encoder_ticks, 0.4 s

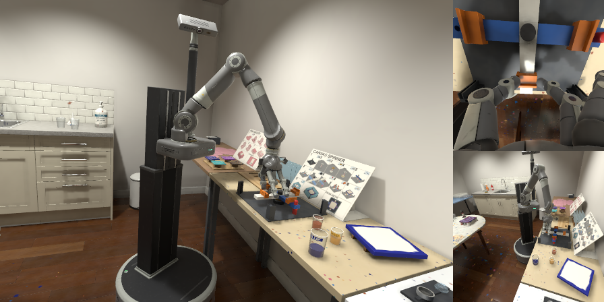R joints -35 32 -22 118 11 38 23, 508 131 97, 0 0 -100, 83 -57 0, 32, tips 0 -28 176, 30 124 157, 0 26 178, -30 124 158. Torso joints 811. Base. Camera 961 -1026 516, -51 83 -20, 84 54 10
1649,2416,1800,3396,2175,2485,2310,32,0,-28,176,30,124,157,0,26,178,-30,124,158,811,0,0,2048

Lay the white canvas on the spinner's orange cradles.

1635,2386,1784,3396,2146,2519,2317,31,0,-28,176,30,125,157,0,26,178,-30,126,156,811,0,0,2048
